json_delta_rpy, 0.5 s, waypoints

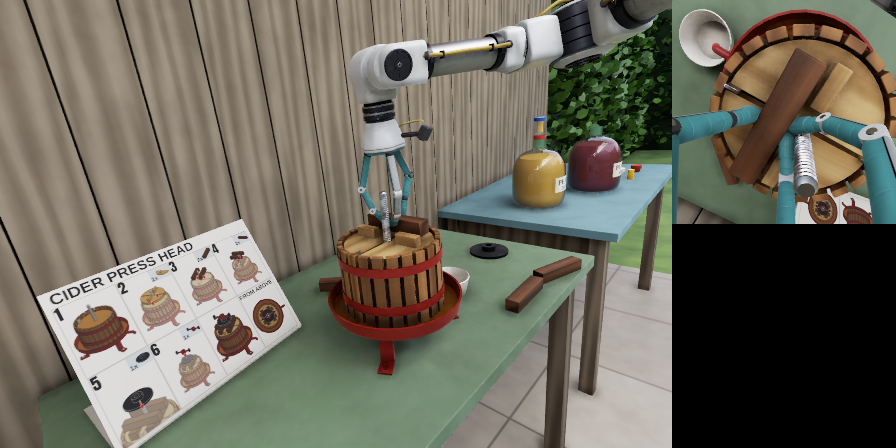R 578 -338 257, 0 -6 -100, 36 93 -6, 21, tips 0 -31 199, 8 6 198, -7 6 198. Base. Camera 314 338 493, 49 -82 -30, -87 -47 -14

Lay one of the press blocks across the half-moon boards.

{"arm": {"position": {"x": 0.3, "y": 0.3, "z": -13.3}, "grip": 0.03, "thumb": {"thumb_x": 0.0, "thumb_y": 15.3, "thumb_z": -3.4}, "index": {"index_x": -0.3, "index_y": -8.0, "index_z": -1.7}, "middle": {"middle_x": -0.5, "middle_y": -7.2, "middle_z": -1.1}}}
